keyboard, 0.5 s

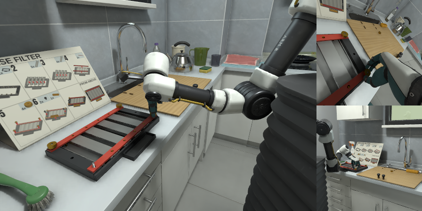R -27 313 610, 0 100 1, -3 -1 100, 20, tips 14 29 124, 24 64 125, 6 63 126, -10 43 56, -22 42 51. Base. Camera 359, -1 43 91, 100 2 0

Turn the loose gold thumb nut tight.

> d1 w1 q50 z7 thumb 0 -3 0 index 0 2 0 middle 0 3 0 ring 0 -3 5 little 0 -1 4
